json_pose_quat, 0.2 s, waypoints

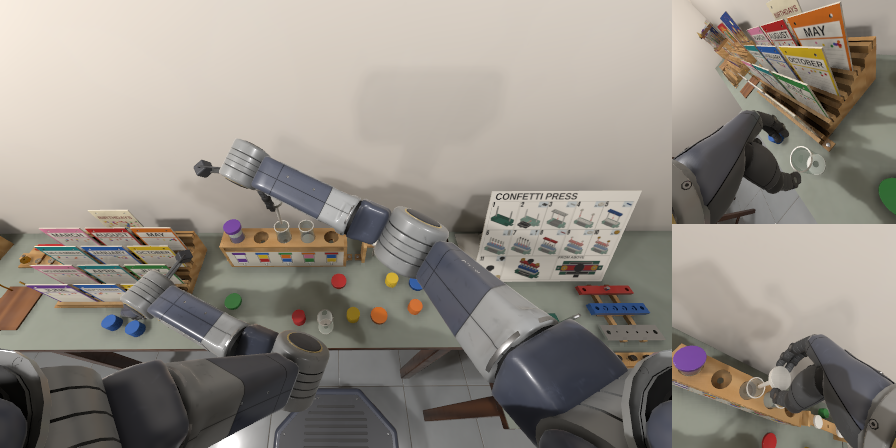R 574 161 1090, 0 0 -100, 100 -8 0, 31, tips 15 23 124, 24 69 126, 6 69 125, -10 42 56, -22 42 51. L 355 444 917, 0 0 -100, -33 -94 0, 57, tips 15 -10 124, 24 -82 125, 6 -82 125, -10 -40 66, -22 -39 60. Base. Head 0 52. Camera 109 2 1588, 61 0 -79, 0 -100 0
{"right": {"position": [0.574, 0.161, 1.090], "rotation": [0.001, -0.734, -0.679, 0.002], "gripper": 0.031, "thumb": [0.015, 0.023, 0.124], "index": [0.024, 0.069, 0.126], "middle": [0.006, 0.069, 0.125], "ring": [-0.010, 0.042, 0.056], "little": [-0.022, 0.042, 0.051]}, "left": {"position": [0.355, 0.444, 0.917], "rotation": [0.002, 0.986, -0.169, -0.001], "gripper": 0.057, "thumb": [0.015, -0.010, 0.124], "index": [0.024, -0.082, 0.125], "middle": [0.006, -0.082, 0.125], "ring": [-0.010, -0.040, 0.066], "little": [-0.022, -0.039, 0.060]}, "base": [0.000, 0.000, 0.000], "head": [0.001, 0.908]}

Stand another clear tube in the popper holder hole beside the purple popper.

{"right": {"position": [0.574, 0.160, 1.074], "rotation": [0.001, -0.734, -0.679, -0.001], "gripper": 0.016, "thumb": [0.016, 0.037, 0.121], "index": [0.023, 0.061, 0.124], "middle": [0.006, 0.062, 0.123], "little": [-0.021, 0.041, 0.051]}, "left": {"position": [0.358, 0.440, 0.903], "little": [-0.021, -0.039, 0.059]}, "head": [0.000, 0.906]}
